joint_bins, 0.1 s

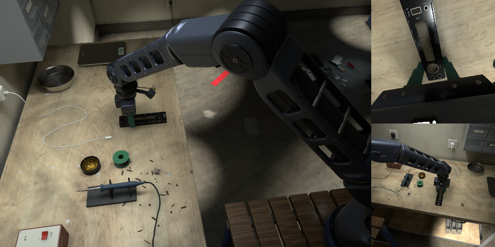R joints -60 46 -15 85 14 52 130, 667 555 18, 0 0 -100, -100 0 0, 46. Camera -109 461 823, 67 -9 -74, -14 -99 0

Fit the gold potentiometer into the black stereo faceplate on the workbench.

129 126 130 128 124 129 118 82
